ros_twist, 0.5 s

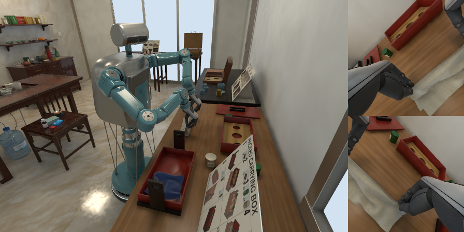R 472 -62 69, -27 -1 -96, 96 4 -27, 0, tips 14 38 124, 24 45 124, 5 49 125. L 465 141 71, -26 -1 -96, -96 -5 26, 0, tips 14 -37 124, 25 -45 124, 4 -51 125. Base. Camera 661 -1033 664, -25 85 -47, 96 27 -3

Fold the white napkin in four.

right_twist: {linear: {x: 0.157, y: 0.007, z: -0.070}, angular: {x: -0.01, y: 0.22, z: 0.00}}
right_gripper: {position: 0.000}
right_thumb: {thumb_x: 0.000, thumb_y: 0.000, thumb_z: 0.000}
right_index: {index_x: 0.000, index_y: 0.000, index_z: 0.000}
right_middle: {middle_x: 0.000, middle_y: 0.000, middle_z: 0.000}
left_twist: {linear: {x: 0.156, y: 0.007, z: -0.072}, angular: {x: 0.00, y: 0.23, z: -0.01}}
left_gripper: {position: 0.000}
left_thumb: {thumb_x: 0.000, thumb_y: 0.000, thumb_z: 0.000}
left_index: {index_x: 0.000, index_y: 0.000, index_z: 0.000}
left_middle: {middle_x: 0.000, middle_y: 0.000, middle_z: 0.000}
cmd_vel: {linear: {x: 0.000, y: 0.000}, angular: {z: 0.000}}
